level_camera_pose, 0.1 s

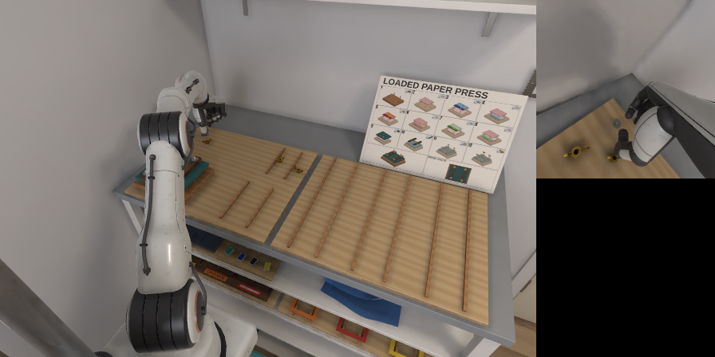R -276 709 1128, 0 100 2, 11 -2 99, 15, tips 24 41 155, 24 92 157, 9 61 105, -14 57 94, -30 55 85. Base. Camera 742, -3 66 75, 100 5 0
R431677532500600502511498599015t500500500i500500500m500500500r500500500l500500500 B500500500

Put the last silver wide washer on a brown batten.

R429679533500600502511498599015t499500500r500500499
